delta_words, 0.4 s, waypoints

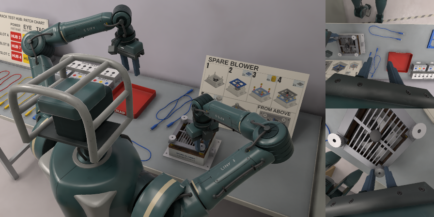R 87 861 748, 0 100 0, 89 0 45, 26. L -159 614 918, 1 100 0, -79 1 62, 42. Base. Camera 968, -5 66 75, 100 7 0

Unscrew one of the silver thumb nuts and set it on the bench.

R right 0 tipaway 1 ccw 47 close 8 L down 1 near 1 tipleft 1 B500500500
